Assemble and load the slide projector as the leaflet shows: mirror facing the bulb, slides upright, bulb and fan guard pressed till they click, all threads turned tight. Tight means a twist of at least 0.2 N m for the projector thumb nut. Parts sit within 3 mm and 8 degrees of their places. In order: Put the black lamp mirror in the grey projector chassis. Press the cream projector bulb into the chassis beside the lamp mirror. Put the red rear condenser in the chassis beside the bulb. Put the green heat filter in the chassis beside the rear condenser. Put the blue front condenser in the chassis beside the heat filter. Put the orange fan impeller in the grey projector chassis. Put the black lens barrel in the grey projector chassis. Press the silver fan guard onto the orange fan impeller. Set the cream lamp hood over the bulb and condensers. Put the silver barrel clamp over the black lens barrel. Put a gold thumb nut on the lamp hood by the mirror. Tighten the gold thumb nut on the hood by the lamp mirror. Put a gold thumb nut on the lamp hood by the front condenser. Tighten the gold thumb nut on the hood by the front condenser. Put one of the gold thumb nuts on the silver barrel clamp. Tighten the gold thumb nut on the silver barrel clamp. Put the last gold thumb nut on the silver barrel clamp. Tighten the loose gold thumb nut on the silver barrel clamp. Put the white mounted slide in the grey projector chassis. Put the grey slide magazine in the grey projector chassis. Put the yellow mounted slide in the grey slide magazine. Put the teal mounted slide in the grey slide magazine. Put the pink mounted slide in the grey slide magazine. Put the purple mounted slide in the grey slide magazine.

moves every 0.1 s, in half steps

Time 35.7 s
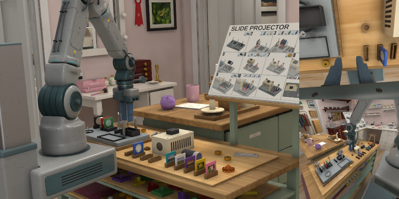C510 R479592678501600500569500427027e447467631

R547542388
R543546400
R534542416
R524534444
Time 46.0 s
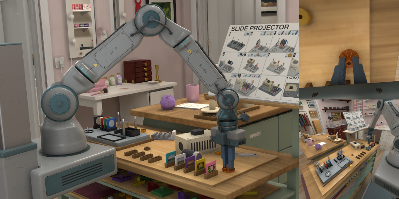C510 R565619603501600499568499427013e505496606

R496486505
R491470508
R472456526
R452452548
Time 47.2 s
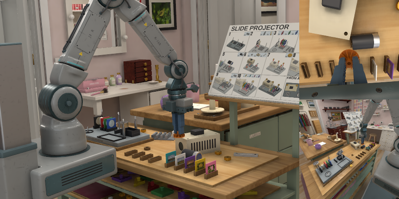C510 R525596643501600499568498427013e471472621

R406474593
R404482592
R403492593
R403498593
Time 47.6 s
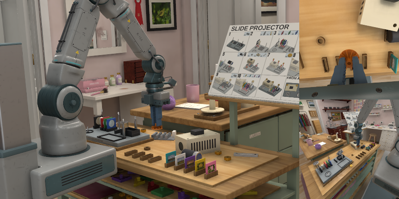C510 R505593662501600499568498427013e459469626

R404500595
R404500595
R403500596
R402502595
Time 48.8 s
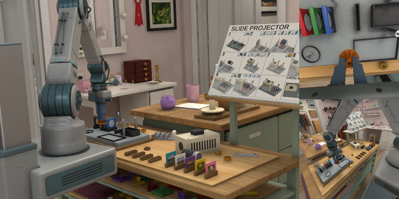C510 R445598721501600499568498427013e436480654

R410518589
R417520579
R440520559
R463518537
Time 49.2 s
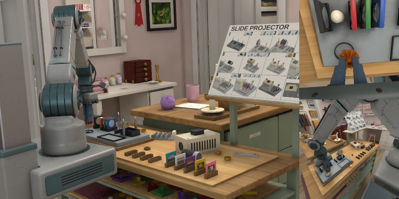C510 R430602736502600499568498427013e428489665

R484512516
hold
R500500500
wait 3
R501502498
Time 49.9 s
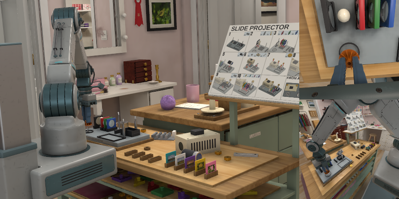C510 R429603737501600500568499427013e427491667

R503506500
R503510500
R502512501
R500512500
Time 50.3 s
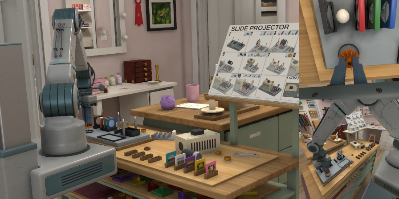C510 R429605737501600500568499427013e427492667

R500512500
R500512500
R500512500
R500512500
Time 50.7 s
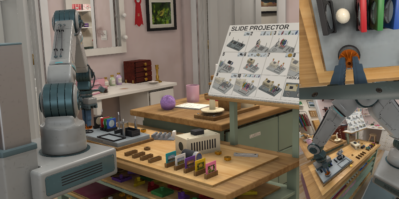C510 R429607737501600500568499427013e427493668

R501512498
R501512498
R500512500
R500512500
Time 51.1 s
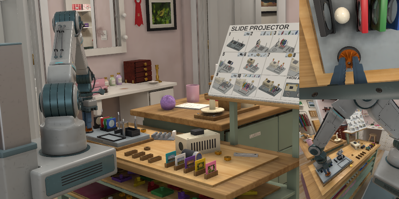C510 R429610737501600500568499427013e427495669

hold
hold
R500500500502500501511
R500498500
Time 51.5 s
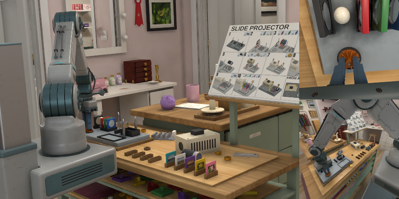C510 R429611737501600500568499427024e428495670

R501488498500500500500
R503476497
R513462488
R529452475500500500508
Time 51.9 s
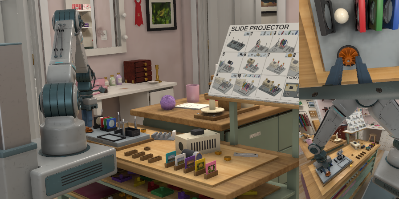C510 R430606736501600500568499427024e428492667

R553448450
R572454430500500500508
R587464419
R593476414500500500510
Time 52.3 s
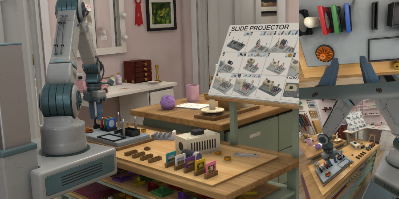C510 R444597723501600501568500427040e435481656

R595486410
R595494410498500499510
R595498410
R597500409499500502511
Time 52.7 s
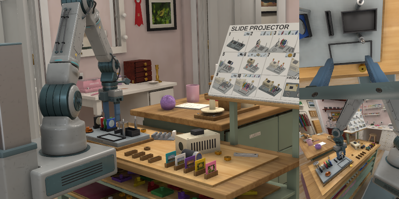C510 R463595705501600500568499427060e443474646

R597500409
R597500409500500500510
R595500410
R596500408498502499508
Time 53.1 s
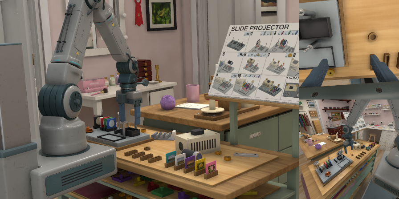C510 R483596686500600501569500427081e451471636

R597502409
R596506411
R595514412
R593522411
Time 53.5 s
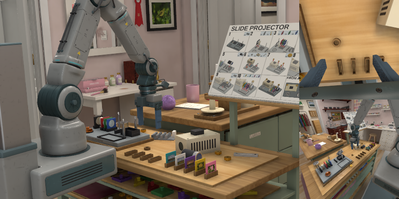C510 R503597668501600500568500427089e460471630

R593528411
R595528412
R595528412
R592530413
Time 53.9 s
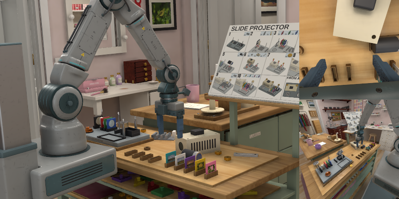C510 R522603649500600500568499427089e473475625

R584532422e561528481
R571532434e554530485
R546526458
R522518477
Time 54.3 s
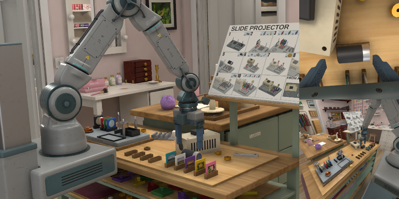C510 R536609636500600499568499427089e484480621

R509508492
hold
hold
R497500500
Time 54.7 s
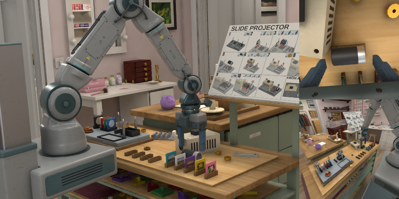C510 R538610634501600499568499427089e486481621

R497502500
R499516502
R499528502
R499536502
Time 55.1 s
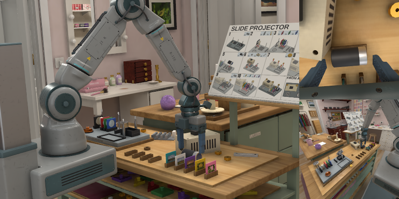C510 R537613635501600499568499427089e487483622

R499534502
R500524500
R500512500500500500460
R498502499500500500460
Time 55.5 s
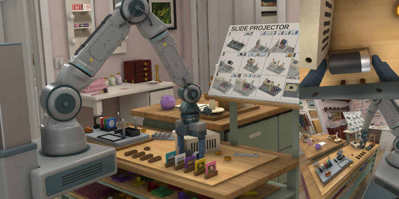C510 R537618635500600499568499427071e490486623

R500500500500500500460
R500500500500498500490
R500498500500500500490
R500486500500500500490
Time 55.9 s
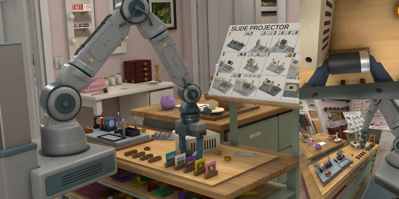C510 R537618635500600499568499427069e490486623

R500468500
R500440500
R500414500
R498394506
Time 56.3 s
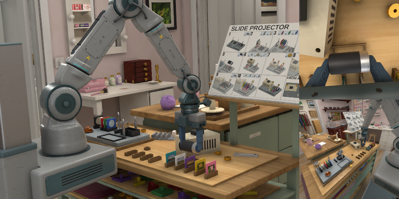C510 R537607635501600499568499427069e484480620

R490390515
R471414538
R451446564
R434476588
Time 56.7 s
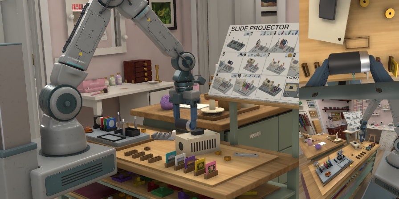C510 R532589642501600499568499427069e471471619

R425490601
R420498608
R418500609
R416500609
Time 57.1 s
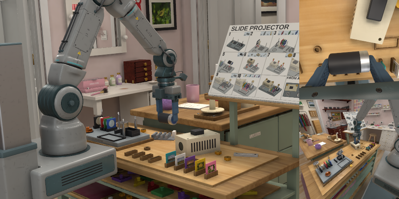C510 R516588664501600499568499427069e463470626

R417500608
R418500609
R420500608
R418500609
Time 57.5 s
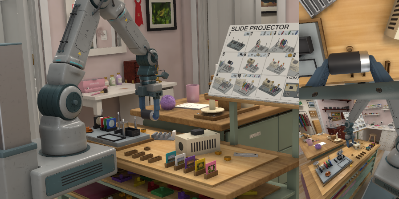C510 R499588686501600499568499427069e457472635

R420500608
R422504605
R429514597
R444538573
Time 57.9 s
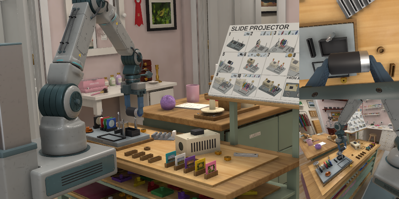C510 R483590708501600499568499427069e452476646

R466558547
R485560521
R496548507
R500526500
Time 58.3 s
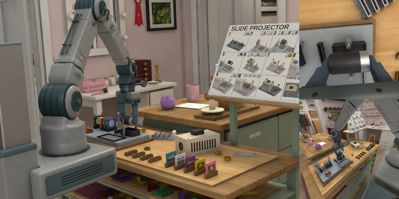C510 R478601714501600500568499427069e452483654

hold
R501498498
hold
hold
hold
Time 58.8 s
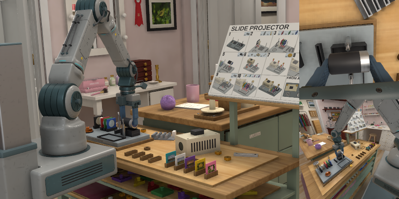C510 R478602714501600500568499427069e453483655

R501502498
R501506498
R501510498
R500512500
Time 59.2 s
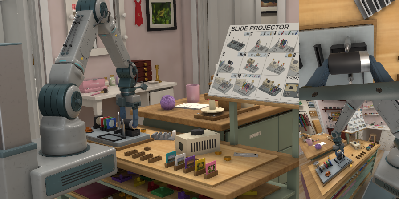C510 R479604714501600500568499427069e453484655

R500512500
R500512500
R500510500
R498510499
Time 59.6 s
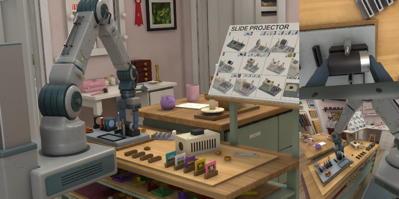C510 R478606714501600500568499427069e454485656

R500510500
hold
R501502498
hold
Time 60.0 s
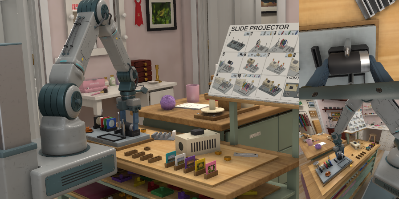C510 R478607714501600500568499427069e454486657

hold
R500500500500502500511
R500498500
R500488500
